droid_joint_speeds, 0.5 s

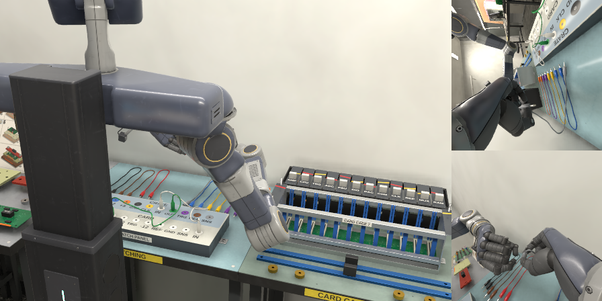R joints 43 33 -63 83 101 -45 -10, 532 3 167, -11 91 -39, 92 24 30, 0, tips 14 39 123, 16 58 126, 7 46 63, -11 43 56, -22 42 51. L joints 40 69 -83 75 124 -66 -139, 529 29 160, 49 -62 -62, 78 62 0, 5, tips 17 -32 107, 18 -62 108, 6 -43 74, -10 -40 66, -21 -40 59. Torso joints 560. Base. Camera -829 -551 787, 88 28 -39, 31 -95 1

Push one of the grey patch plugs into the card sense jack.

[0.00, 0.01, 0.00, 0.00, 0.00, 0.00, 0.00, 1.00, 0.000, 0.000, 0.000, 0.000, 0.000, 0.000, 0.000, 0.000, 0.000, 0.000, 0.000, 0.000, 0.000, 0.000, 0.000, 0.20, 0.11, 0.03, 0.22, 0.06, -0.07, 0.12, 0.95, 0.000, 0.000, 0.000, 0.000, 0.000, 0.000, 0.000, 0.000, 0.000, 0.000, 0.000, 0.000, 0.000, 0.002, 0.001, -0.002, 0.000, 0.000, 0.000]
